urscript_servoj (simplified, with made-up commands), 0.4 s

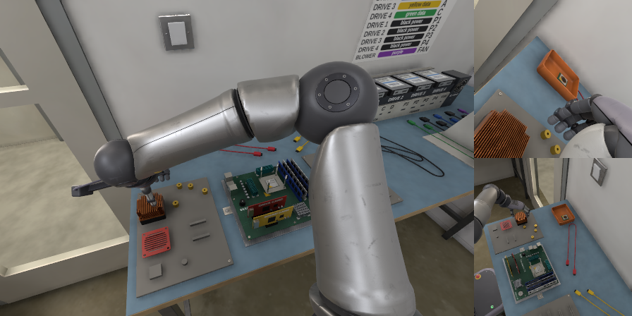R joints 139 22 52 109 91 69 -79, 500 -38 85, 0 -1 -100, 92 -39 0, 58, tips 13 4 105, 18 75 105, 3 75 105, -11 75 102. Torso joints 652. Base. Head -30 42. Camera 123 -43 476, 64 -37 -67, -50 -87 0
servoj([2.4311, 0.3829, 0.9024, 1.9023, 1.5907, 1.2053, -1.3817])
rq_move(70)
set_thumb([0.013, 0.004, 0.105])
set_index([0.018, 0.075, 0.105])
set_middle([0.003, 0.075, 0.105])
set_ring([-0.011, 0.075, 0.102])
set_torso([0.652])
set_base([0.000, 0.000, 0.0000])
set_head([-0.5248, 0.7324])

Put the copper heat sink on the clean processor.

servoj([2.3736, 0.3898, 0.9371, 1.8808, 1.5358, 1.0722, -1.5648])
rq_move(69)
set_index([0.017, 0.074, 0.105])
set_base([0.000, 0.000, -0.0001])
set_head([-0.5269, 0.7324])
